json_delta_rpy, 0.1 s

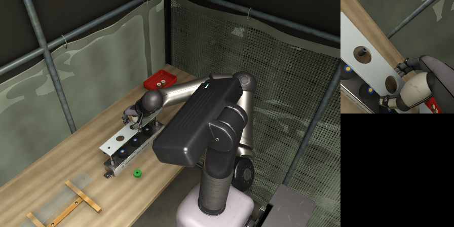R 491 -168 143, 0 0 -100, 100 -1 0, 50, tips 12 8 104, 19 70 105, 5 71 105, -8 31 49. Base. Camera -101 347 977, 44 -55 -71, -79 -62 -1

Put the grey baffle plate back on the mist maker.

{"arm": {"position": {"x": 0.1, "y": 0.1, "z": -2.0}, "rotation": {"roll": 0.4, "pitch": -0.4, "yaw": 0.0}, "grip": 0.43}}
